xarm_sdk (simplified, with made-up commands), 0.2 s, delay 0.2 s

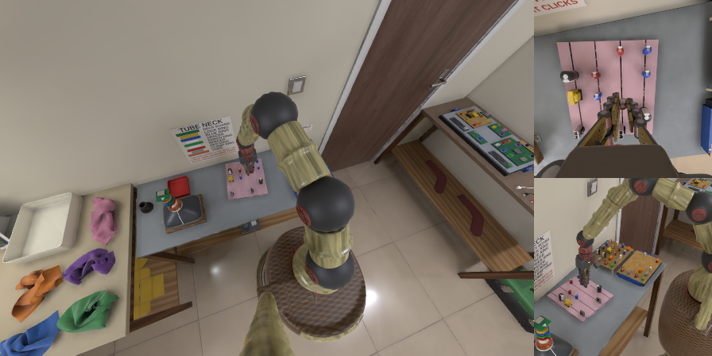R 601 153 90, 1 0 -100, -3 -100 0, 13. Camera 44 180 1001, 47 -11 -88, -22 -97 0
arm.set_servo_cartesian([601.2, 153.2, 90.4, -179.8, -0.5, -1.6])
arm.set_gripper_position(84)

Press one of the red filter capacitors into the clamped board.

arm.set_servo_cartesian([575.1, 77.7, 108.0, -180.0, 0.0, 16.5])
arm.set_gripper_position(0)
